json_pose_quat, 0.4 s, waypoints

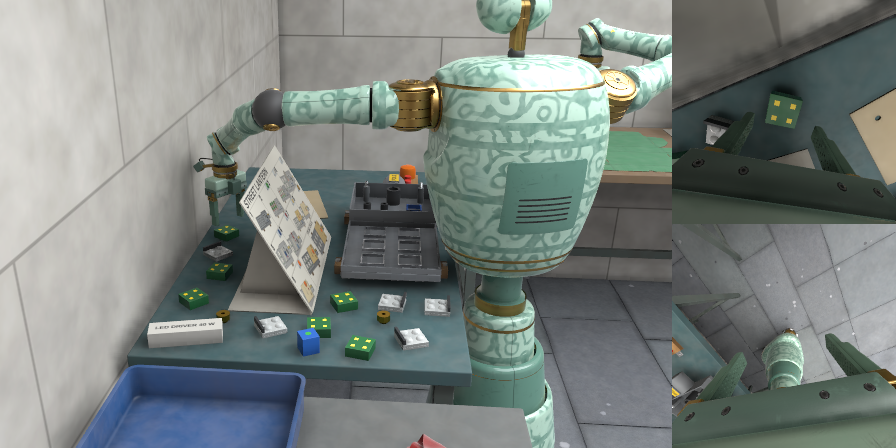R 419 -398 309, 1 0 -100, -50 -87 -1, 110. L 373 650 62, 0 0 -100, 64 -77 0, 80. Base. Camera -1439 683 792, 91 -17 -39, -18 -98 0
{"right": {"position": [0.419, -0.398, 0.309], "rotation": [0.003, -0.966, 0.259, -0.004], "gripper": 0.110}, "left": {"position": [0.373, 0.650, 0.062], "rotation": [0.001, -0.940, -0.342, 0.002], "gripper": 0.080}, "base": [0.000, 0.000, 0.000]}

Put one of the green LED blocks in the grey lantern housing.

{"left": {"position": [0.376, 0.656, 0.027]}}
